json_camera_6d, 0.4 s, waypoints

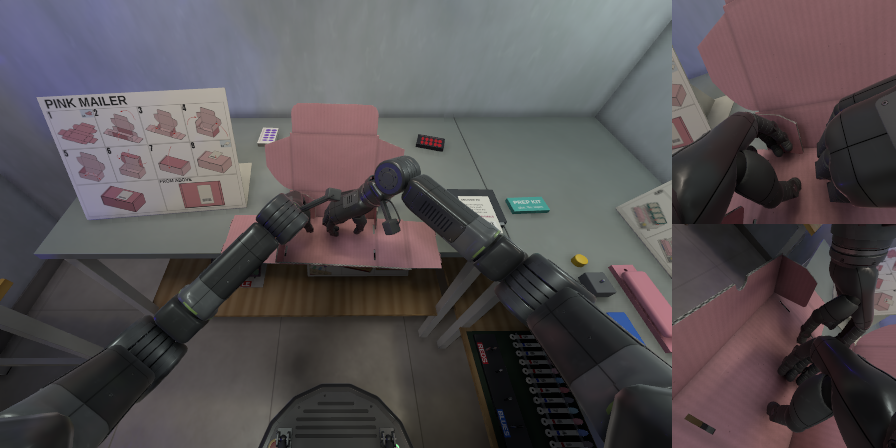R 26 17 719, 5 49 87, -100 3 4, 36, tips 15 21 125, 21 73 125, 4 72 126, -13 73 122, -27 75 109. L -74 -9 724, 23 45 86, 37 78 -51, 35, tips 15 -21 124, 24 -71 125, 6 -72 125, -10 -40 66, -22 -39 60. Base. Head 0 50. Camera 1378, 0 -61 -79
{"right": {"position": [0.026, 0.017, 0.719], "rotation": [0.006, 0.870, -0.493, -0.999, 0.031, 0.043], "gripper": 0.036, "thumb": [0.015, 0.021, 0.125], "index": [0.021, 0.073, 0.125], "middle": [0.004, 0.072, 0.126], "ring": [-0.013, 0.073, 0.122], "little": [-0.027, 0.075, 0.109]}, "left": {"position": [-0.074, -0.009, 0.724], "rotation": [0.901, -0.433, -0.016, 0.366, 0.781, -0.506], "gripper": 0.035, "thumb": [0.015, -0.021, 0.124], "index": [0.024, -0.071, 0.125], "middle": [0.006, -0.072, 0.125], "ring": [-0.010, -0.040, 0.066], "little": [-0.022, -0.039, 0.060]}, "base": [0.000, 0.000, 0.000], "head": [-0.002, 0.871]}

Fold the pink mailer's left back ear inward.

{"right": {"position": [0.028, 0.023, 0.724], "rotation": [0.008, 0.867, -0.498, -0.997, 0.042, 0.058], "gripper": 0.038, "thumb": [0.015, 0.021, 0.124], "index": [0.021, 0.077, 0.126], "middle": [0.004, 0.072, 0.125], "ring": [-0.013, 0.073, 0.122], "little": [-0.027, 0.076, 0.110]}, "left": {"position": [-0.068, -0.010, 0.732], "rotation": [0.899, -0.438, 0.018, 0.391, 0.784, -0.482], "gripper": 0.036, "thumb": [0.015, -0.021, 0.124], "index": [0.024, -0.072, 0.125], "middle": [0.006, -0.072, 0.125], "ring": [-0.010, -0.040, 0.065], "little": [-0.022, -0.039, 0.060]}, "base": [0.000, 0.000, 0.000], "head": [-0.005, 0.870]}
